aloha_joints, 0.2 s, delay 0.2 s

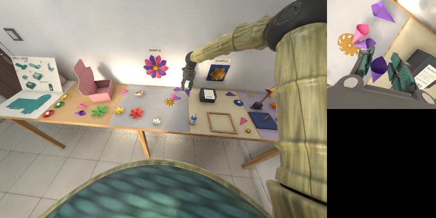R joints 120 2 33 75 -36 -56 17, 875 16 903, 0 0 -100, 37 -93 0, 45. Torso joints 603. Base. Camera 127 18 1449, 65 16 -75, 25 -97 0
[2.088, 0.042, 0.574, 1.305, -0.633, -0.970, 0.291, 0.40, 0.603, 0.000, 0.000, 0.000]

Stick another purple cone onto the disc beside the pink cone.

[1.987, -0.109, 0.619, 1.119, -0.619, -1.023, 0.283, 0.38, 0.603, 0.000, 0.000, 0.000]
